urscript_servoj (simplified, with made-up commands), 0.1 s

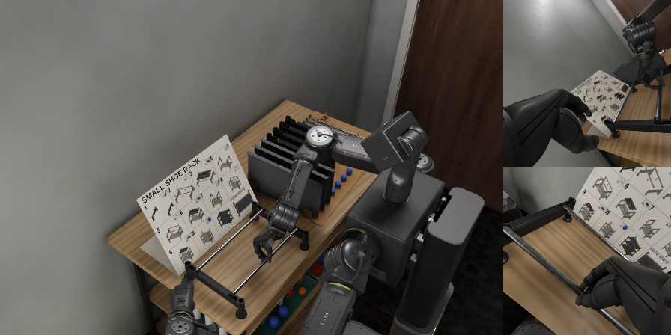R joints 90 -4 -104 102 65 -77 114, 365 152 76, -29 11 -95, 96 1 -29, 8, tips 13 28 106, 17 48 105, 4 48 105, -8 34 56, -18 33 50. L joints 120 107 -120 92 150 -65 -75, 400 460 201, 30 -46 -83, -60 59 -55, 31, tips 9 -18 104, 17 -61 105, 3 -61 105, -8 -34 56, -18 -33 50. Torso joints 691. Base. Camera -214 1020 1407, 44 -60 -67, -81 -59 0
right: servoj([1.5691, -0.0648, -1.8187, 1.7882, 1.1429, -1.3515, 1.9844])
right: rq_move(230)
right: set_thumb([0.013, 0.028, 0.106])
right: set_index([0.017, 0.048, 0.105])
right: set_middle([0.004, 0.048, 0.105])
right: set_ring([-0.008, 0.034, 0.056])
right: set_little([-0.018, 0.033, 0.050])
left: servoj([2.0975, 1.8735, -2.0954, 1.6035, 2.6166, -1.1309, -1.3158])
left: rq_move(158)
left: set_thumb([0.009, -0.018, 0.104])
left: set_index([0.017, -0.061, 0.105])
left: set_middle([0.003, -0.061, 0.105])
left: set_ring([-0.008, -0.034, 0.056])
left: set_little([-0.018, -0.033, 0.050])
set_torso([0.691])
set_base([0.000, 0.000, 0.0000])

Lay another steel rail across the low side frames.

right: servoj([1.5369, -0.0616, -1.8089, 1.7827, 1.1149, -1.3668, 1.9760])
right: rq_move(255)
right: set_thumb([0.013, 0.036, 0.104])
right: set_index([0.017, 0.044, 0.103])
right: set_middle([0.004, 0.044, 0.103])
right: set_little([-0.017, 0.033, 0.050])
left: servoj([2.0975, 1.8735, -2.0932, 1.6040, 2.6157, -1.1315, -1.3139])
left: set_thumb([0.009, -0.017, 0.104])
left: set_index([0.018, -0.062, 0.106])
left: set_little([-0.017, -0.033, 0.050])
set_base([0.000, 0.000, -0.0001])
